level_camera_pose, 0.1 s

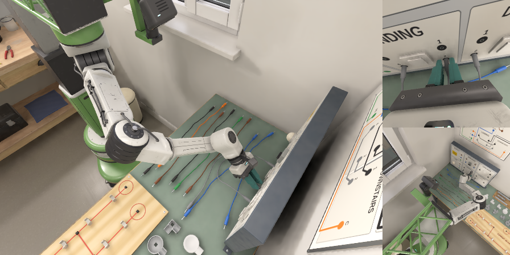R 237 737 257, 58 65 -50, -65 0 -76, 18. Base. Camera 1691, -2 81 58, 100 2 0
R559684314558565450435500424018 B500500500

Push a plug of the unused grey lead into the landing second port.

R559684314558564450434500424023
